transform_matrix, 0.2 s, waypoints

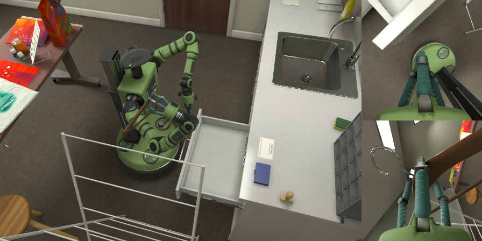R 265 -307 569, -95 22 25, -11 49 -86, 63. L 378 6 85, 18 -33 -93, -20 -94 29, 2. Camera 671 -1089 1638, -18 54 -82, 96 26 -4
right matrix: 0.308 -0.111 -0.945 0.265 0.842 0.493 0.216 -0.307 0.442 -0.863 0.245 0.569; gripper: 0.063
left matrix: 0.964 -0.197 0.179 0.378 -0.130 -0.936 -0.328 0.006 0.232 0.293 -0.928 0.085; gripper: 0.002

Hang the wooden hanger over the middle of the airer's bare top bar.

right matrix: 0.178 -0.179 -0.968 0.255 0.807 0.589 0.040 -0.346 0.563 -0.788 0.249 0.584; gripper: 0.053
left matrix: 0.964 -0.197 0.178 0.378 -0.130 -0.936 -0.328 0.006 0.232 0.293 -0.928 0.085; gripper: 0.000
